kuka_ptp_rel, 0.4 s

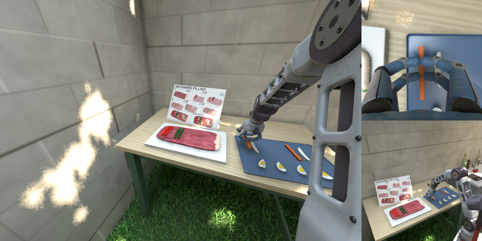R joints 22 25 106 5 28 78, 889 -217 52, 35 -9 -93, -24 -97 1, 0, tips 18 -9 128, 18 5 127, -18 11 130, -18 -12 130. Torso joints 309. Base. Camera 333 186 460, 89 -4 -46, -4 -100 0

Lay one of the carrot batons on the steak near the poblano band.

PTP_REL {A1 -1.86, A2 -0.85, A3 -0.23, A4 -1.93, A5 0.95, A6 3.94}
GRIP(2.3)
SET_thumb({thumb_x 0.0, thumb_y -3.8, thumb_z 1.4})
SET_index({index_x 0.0, index_y 4.7, index_z 3.2})
SET_middle({middle_x 0.0, middle_y 4.9, middle_z 2.9})
SET_ring({ring_x 0.0, ring_y -5.0, ring_z 2.1})
